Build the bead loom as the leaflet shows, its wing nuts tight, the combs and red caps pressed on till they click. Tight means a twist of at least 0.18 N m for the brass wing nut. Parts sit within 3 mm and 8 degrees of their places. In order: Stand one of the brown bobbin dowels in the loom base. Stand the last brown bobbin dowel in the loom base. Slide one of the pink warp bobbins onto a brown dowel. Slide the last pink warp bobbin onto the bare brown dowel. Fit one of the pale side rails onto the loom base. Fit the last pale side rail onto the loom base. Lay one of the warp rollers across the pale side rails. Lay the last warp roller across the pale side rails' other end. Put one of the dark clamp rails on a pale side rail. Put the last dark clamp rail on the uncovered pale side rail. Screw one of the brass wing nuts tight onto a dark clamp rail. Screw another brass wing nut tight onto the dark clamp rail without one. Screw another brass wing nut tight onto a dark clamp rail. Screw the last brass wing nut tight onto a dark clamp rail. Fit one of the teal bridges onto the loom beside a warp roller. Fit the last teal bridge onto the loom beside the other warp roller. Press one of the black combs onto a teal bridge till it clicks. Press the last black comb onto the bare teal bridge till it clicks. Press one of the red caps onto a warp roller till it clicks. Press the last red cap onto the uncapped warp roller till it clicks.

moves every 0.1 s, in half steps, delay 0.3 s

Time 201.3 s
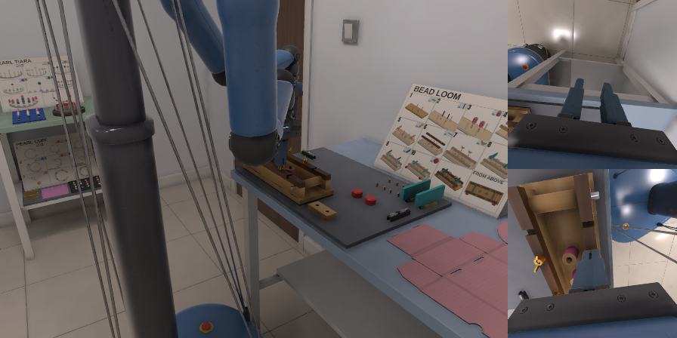C523 R517604508500600500407501462002e500560431 L532599617500600500589500546029e478544557

R502504499500606500500
R502504499500606500500
R502502499500608500500
R502502499500608500500
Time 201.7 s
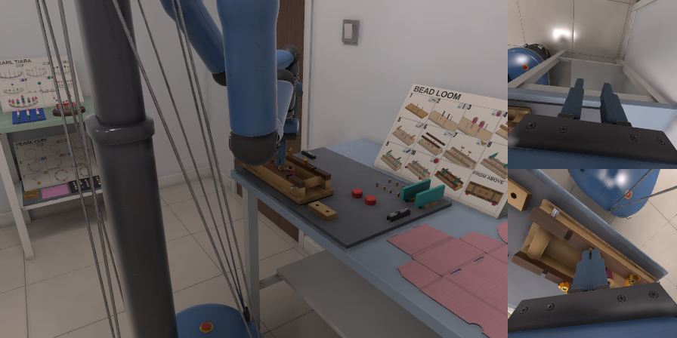C523 R517604508500600500409500541002e500560431 L531599617500600500589500546029e478544557

R502502499500606500500
R502502499499606498500
R501502497499608498500
R501502497500608500500
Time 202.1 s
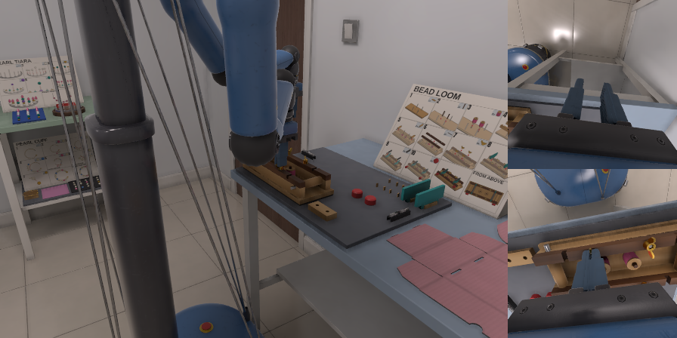C523 R517604508500600500466500594002e500560431 L531599617500600500589500546029e478544557

R501502497500606500500
R501502497499608498500
R501502497500608500500
R501502497500606500500
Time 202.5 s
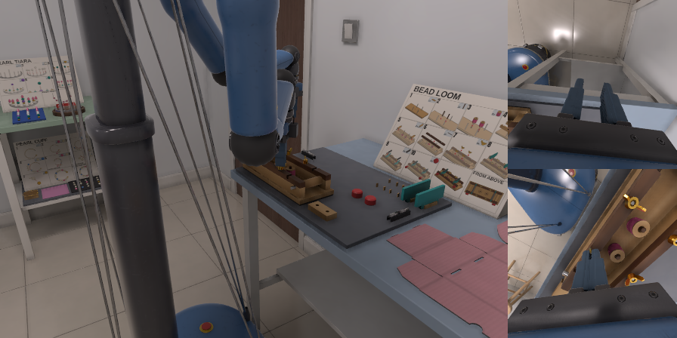C523 R517604508500600500545500589002e500560431 L531599617500600500589500546029e478544557

R501502497499606498500
R499502498499600498536
R501502497500562500500
R501502497500522500500
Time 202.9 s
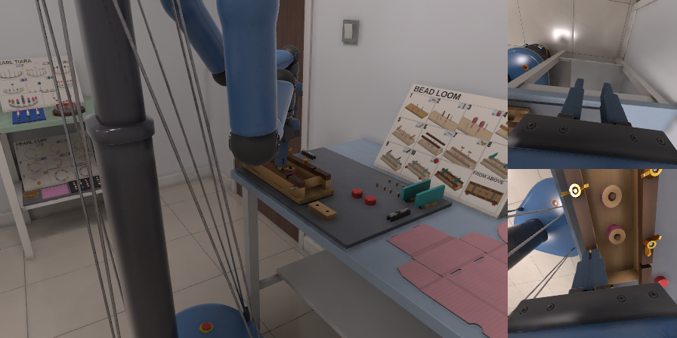C523 R517604508500600500592500539002e500560431 L531599617500600500589500546029e478544557

hold
hold
R500500500
hold
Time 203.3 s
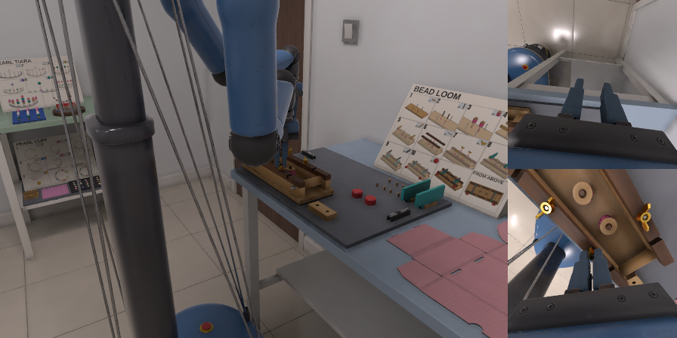C523 R517604507500600500600500502025e500560431 L531599617500600500589500546029e478544557

hold
R500498500500492500500
R500498500500454500500
R500500500500414500500
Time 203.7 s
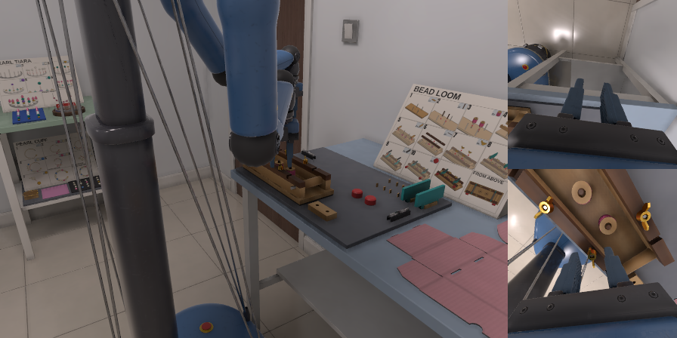C523 R517604507500600500600500502038e500560431 L532599617500600500589500546029e478544557

R500500500500396500500
R500500500500392500500
R500498500500392500500
R500498500500392500500
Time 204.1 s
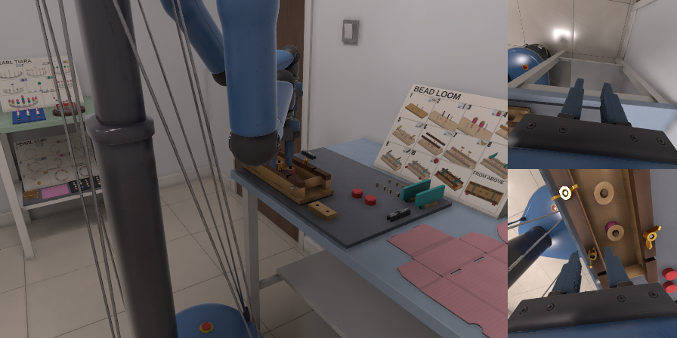C523 R517604507500600500589500545038e500560431 L532599617500600500589500546029e478544557

R501500502500392500500
R501500502500392500500
R500500500500392500500
R500498500500392500500
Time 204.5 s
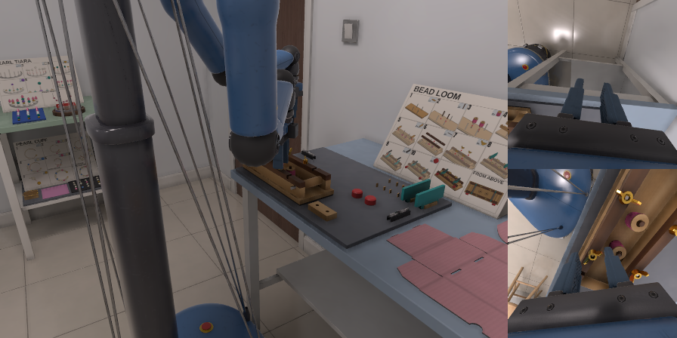C523 R517604507500600500527500596038e500560431 L532599617500600500589500546029e478544557

R500498500500392500500
R500500500499392498500
R498500501499392498500
R498500501500392500500
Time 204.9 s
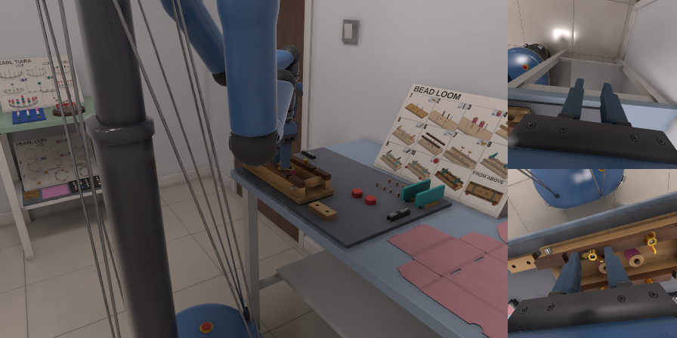C523 R517604508500600500439500579038e500560431 L532599617500600500589500546029e478544557

R500498500500392500500
R499498498500392500500
R497500499498392501500
R500500500500392500500
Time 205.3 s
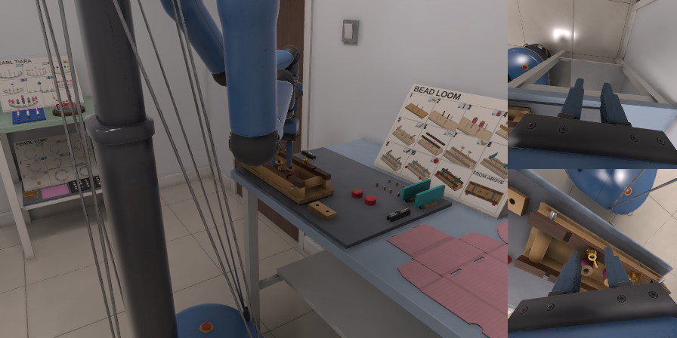C523 R517604508500600501400500508038e500560431 L532599617500600500589500546029e478544557

R500498500500392500500
R499500498499392498500
R499500498500392500500
R499500498500394500500
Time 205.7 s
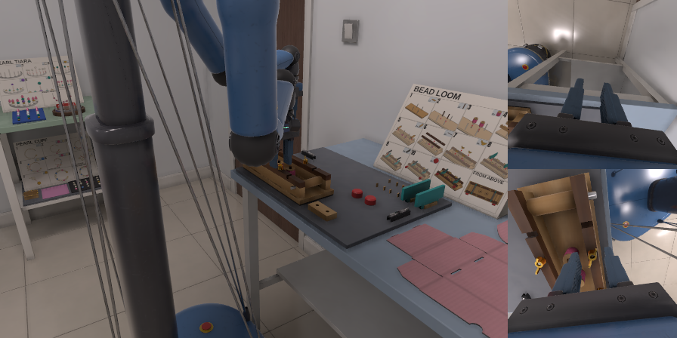C523 R517604508500600500427500432038e500560431 L532599617500600500589500546029e478544557

R500498500500392500500
R500498500500392500500
R500498500500392500500
R499500498500392500462
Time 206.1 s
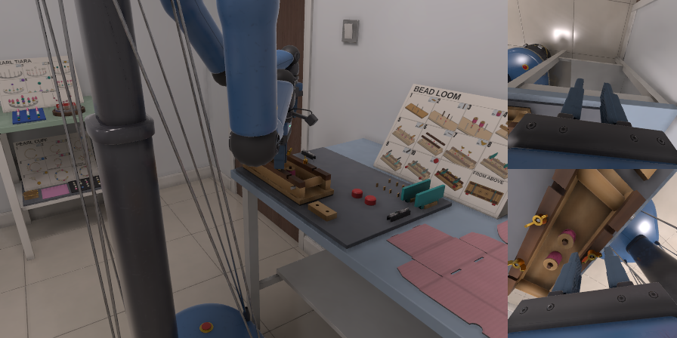C523 R517604507500600500490500400038e500560431 L532599617500600500589500546029e478544557

R499500498500392500500
R500500500500400500500
R500498500500440500500
R500498500500480500500
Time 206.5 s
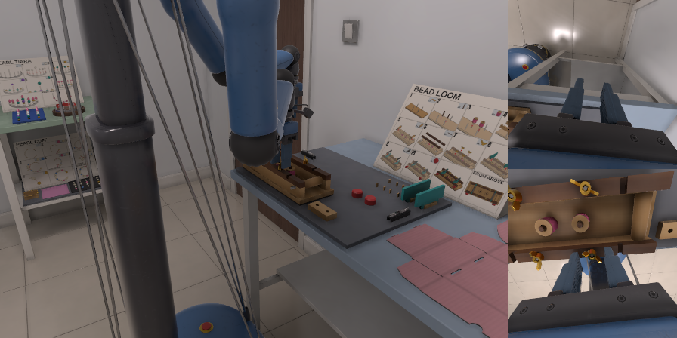C523 R517604507500600500567500426038e500560431 L532599617500600500589500546029e478544557

hold
R500500500
hold
hold
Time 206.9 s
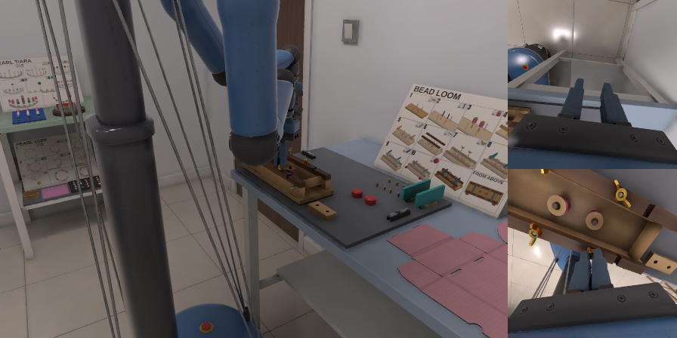C523 R517604507500600500590500456003e500560431 L532599617500600500589500546029e478544557

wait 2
R500500500500546500500
R500500500500592500500
R500500500500606500500
R500500500500606500500
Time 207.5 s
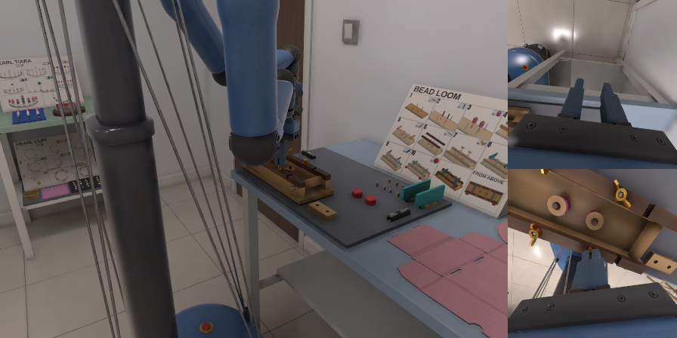C523 R517604507500600500587500452002e500560431 L532599617500600500589500546029e478544557

R500500500500608500500
R500500500500610500500
R500500500500608500500
R502500499500608500500
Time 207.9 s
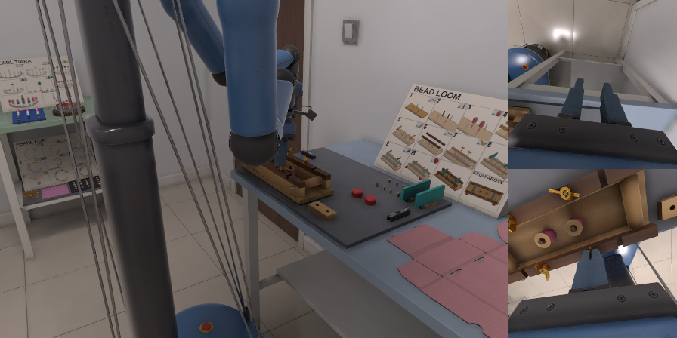C523 R517604508499600500525500403002e500560431 L531599617500600500589500546029e478544557

R502500499500608500500
R502500499500608500500
R502500499500608500500
R502500499500608500500
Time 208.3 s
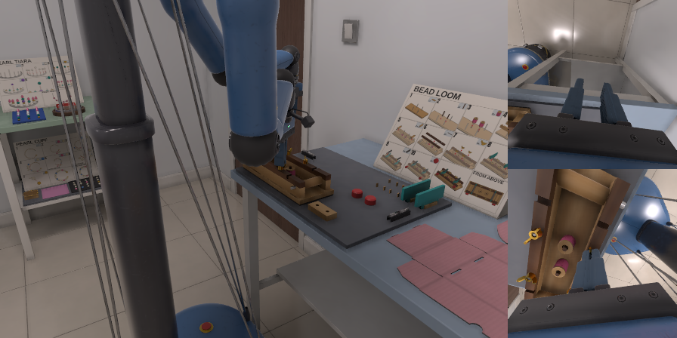C523 R517604508500600501445500416002e500560431 L532599617500600500589500546029e478544557

R502500499500608500500
R501500497500610500500
R501500497500610500500
R501500497500608500500
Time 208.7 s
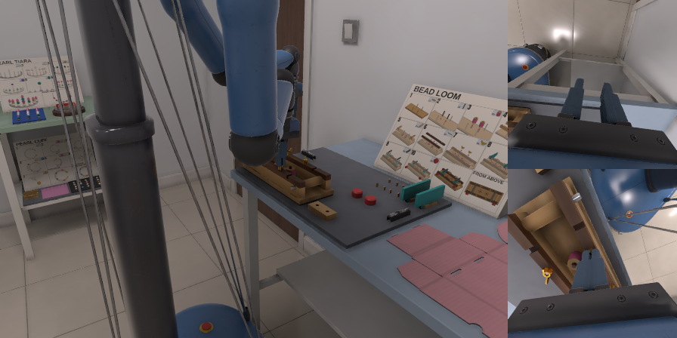C523 R517604508500600501401500483002e500560431 L532599617500600500589500546029e478544557

R501500497500606500500
R501500497500608500500
R501500497500608500500
R501500497500608500500
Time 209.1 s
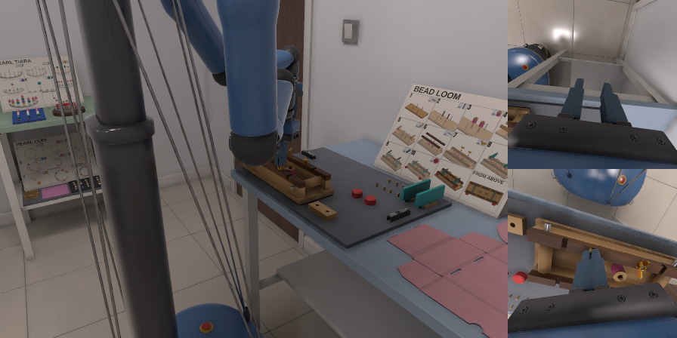C523 R517604508500600500421500562002e500560431 L532599617500600500589500546029e478544557

R499500498500610500500
R499500498500610500500
R499500498500608500500
R499500498500608500500
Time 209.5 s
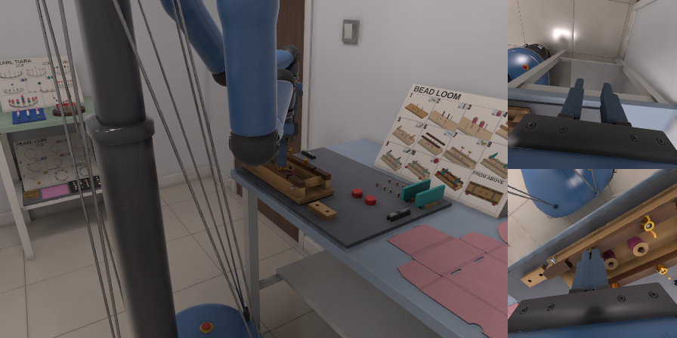C523 R517604508500600500503500600002e500560431 L532599617500600500589500546029e478544557

R499500498500608500500
R499500498500608500500
R499500498500608500500
R499500498500602500536
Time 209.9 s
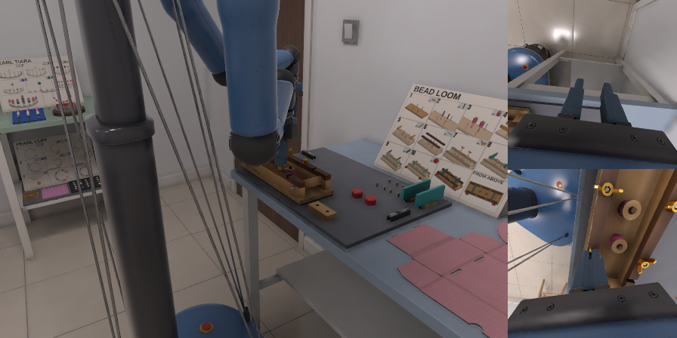C523 R517604507500600500576500565002e500560431 L532599617500600500589500546029e478544557

R499500498500562500500
R500500500500520500500
R500500500
hold
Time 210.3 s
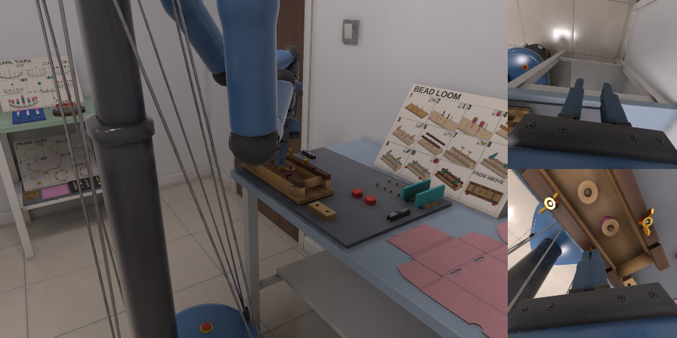C523 R517604507500600500600500505002e500560431 L532599617500600500589500546029e478544557

hold
R500500500500492500500
R500500500500454500500
R500498500500414500500
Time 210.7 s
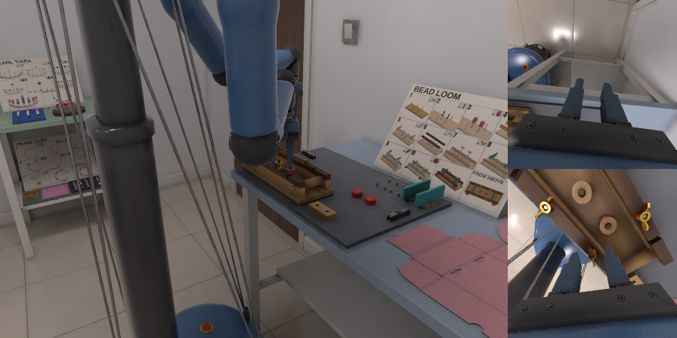C523 R517604507500600499600500502038e500560431 L532599617500600500589500546029e478544557

R500498500500396500500
R500500500500392500500
R500500500500392500500
R500500500500392500500
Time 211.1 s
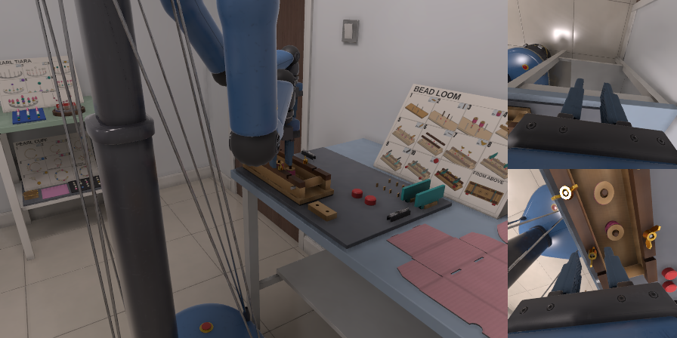C523 R517604507500600499584500554038e500560431 L532599617500600500589500546029e478544557

R501500502500392500500
R501500502500392500500
R500498500500392500500
R500498500500392500500
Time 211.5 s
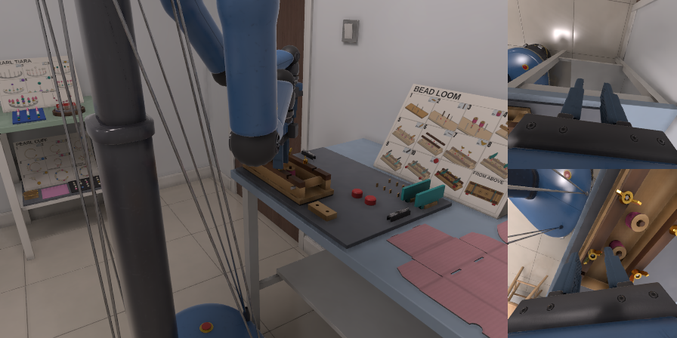C523 R517604507500600500527500596038e500560431 L532599617500600500589500546029e478544557

R500500500500392500500
R500500500500392500500
R498500501498392501500
R498500501500392500500
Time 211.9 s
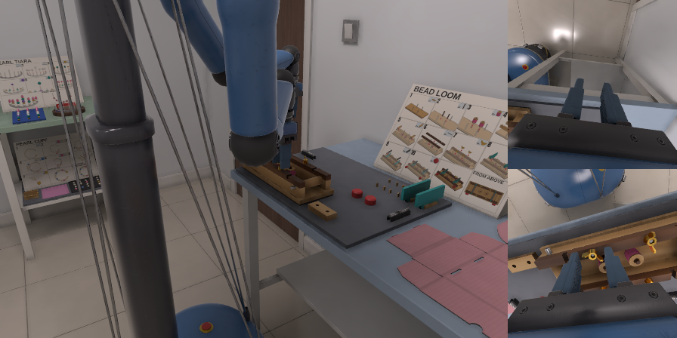C523 R517604508500600500439500579038e500560431 L532599617500600500589500546029e478544557

R498500501500392500500
R499500498500392500500
R499498498500392500500
R500498500500392500500
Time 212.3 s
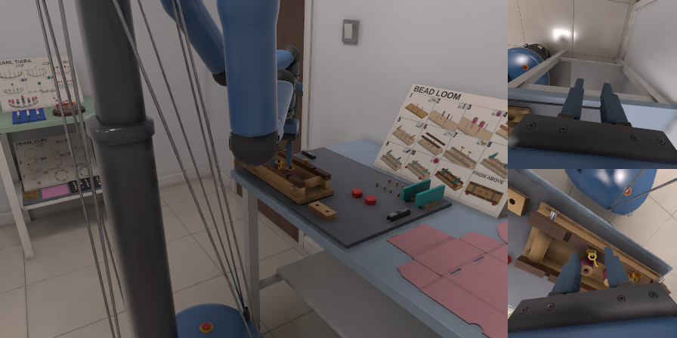C523 R517604508500600501402500518038e500560431 L532599617500600500589500546029e478544557

R500500500500392500500
R499500498500392500500
R499500498500394500500
R500500500500392500500
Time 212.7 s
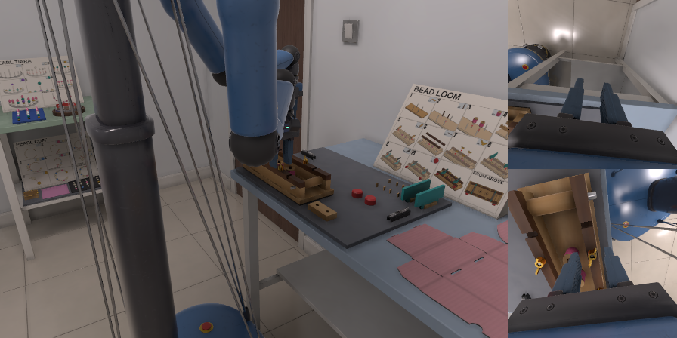C523 R517604508500600500420500440038e500560431 L532599617500600500589500546029e478544557

R500500500500392500500
R499498498500394500500
R499498498502392499500
R500500500502392499462
